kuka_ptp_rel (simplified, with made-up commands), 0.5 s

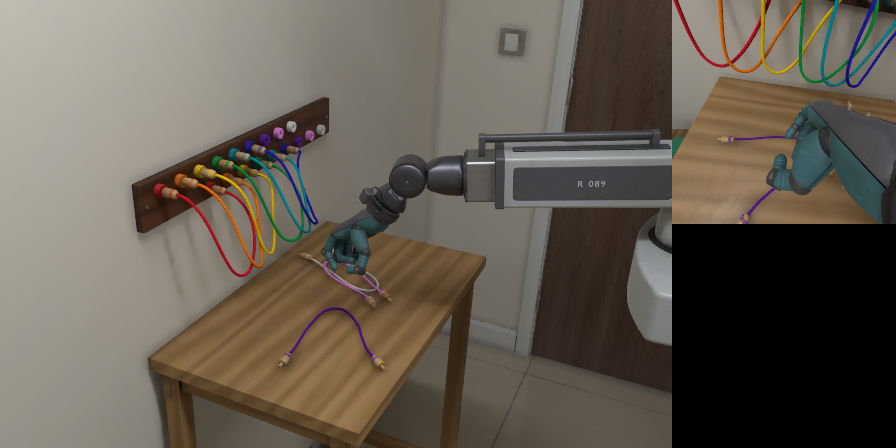R joints -13 85 32 3 -51 44, 647 181 140, -3 46 -89, 91 -35 -21, 12, tips 17 26 104, 17 69 105, 6 36 87, -9 32 78, -18 32 70. Torso joints 703. Base. Camera 188 1267 784, 36 -83 -42, -91 -40 1

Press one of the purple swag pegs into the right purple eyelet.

PTP_REL {A1 0.69, A2 -9.47, A3 42.9, A4 17.50, A5 6.69, A6 -31.51}
GRIP(11.2)
